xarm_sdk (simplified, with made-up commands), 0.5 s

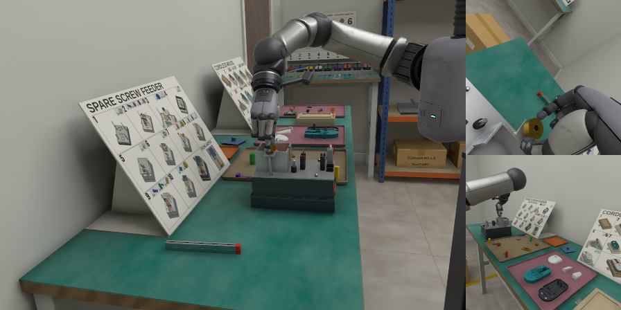R 491 44 144, 0 -2 -100, 34 94 -2, 18, tips 13 18 104, 13 61 106, 6 36 62, -8 34 56. Base. Camera 614 802 369, -6 -95 -30, -99 8 -6
arm.set_servo_cartesian([491.0, 44.0, 144.1, -178.8, 0.5, 160.0])
arm.set_gripper_position(193)
arm.move_thumb(12.7, 17.7, 104.1)
arm.move_index(13.1, 60.9, 105.6)
arm.move_middle(5.5, 36.2, 61.9)
arm.move_ring(-8.2, 33.5, 55.5)
base.move(0.0, 0.0, 0.0)

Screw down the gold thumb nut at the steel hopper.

arm.set_servo_cartesian([491.8, 43.4, 143.5, -179.8, 0.1, 197.4])
arm.set_gripper_position(194)
arm.move_thumb(12.8, 16.8, 104.0)
arm.move_middle(5.5, 36.2, 62.0)
arm.move_ring(-8.2, 33.5, 55.6)
